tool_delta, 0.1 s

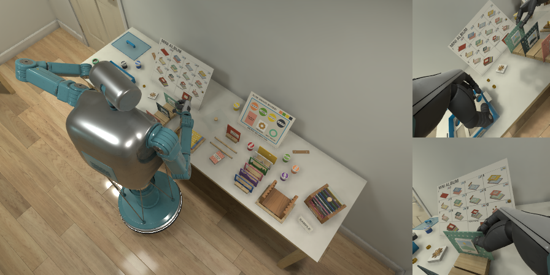R -160 1533 1093, -65 50 57, 65 -3 76, 0, tips 15 41 124, 20 52 125, 4 53 125. L -546 1465 1172, 0 100 0, -74 0 -67, 16, tips 17 -25 107, 17 -68 108, 6 -44 74. Base. Camera 2438, 1 87 49, 100 -1 0

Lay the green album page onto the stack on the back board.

R532501478501500500500t502519492i499488495m500493496 L500500500500500500501t500501501i500500500m500500500
